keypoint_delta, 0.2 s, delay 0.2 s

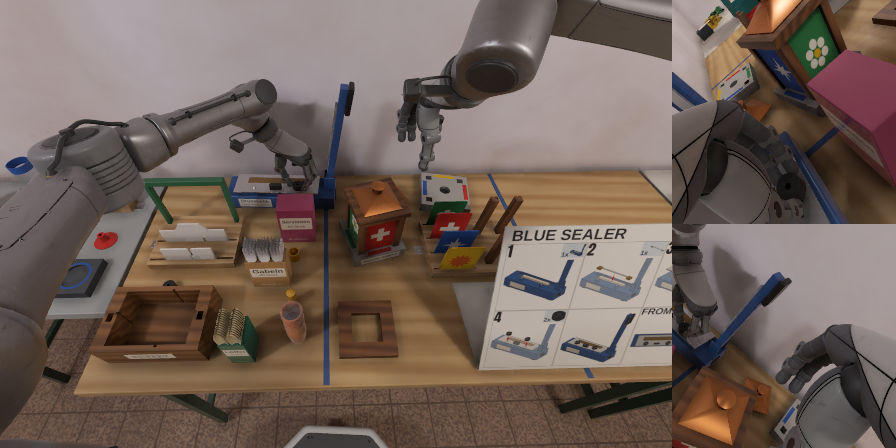R 135 332 443, -1 100 0, -15 0 99, 64, tips 12 11 134, 26 91 135, 7 91 136, -11 43 71. L -106 570 609, -1 100 0, -99 -1 12, 22, tips 16 -32 134, 27 -71 136, 7 -69 136, -11 -45 62. Base. Head 2 50. Camera 655, 0 77 63, 100 0 0

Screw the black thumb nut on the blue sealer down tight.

R497499498502500497500500506t500499500i500500500m500500500r500500499 L497500499499501467501501529t499504500i499495499m500495499r500501500 B500500499
